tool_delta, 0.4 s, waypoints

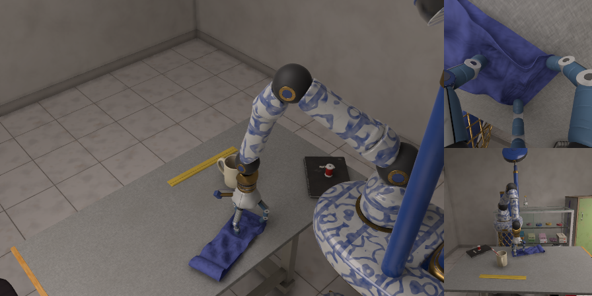R 62 1175 1044, 0 100 0, 51 0 86, 89, tips 0 -55 147, 44 26 146, -44 26 146. Camera 1191, -1 64 77, 100 1 0

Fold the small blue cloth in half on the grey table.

R496504502501500504495t500505500i494497500m507496500
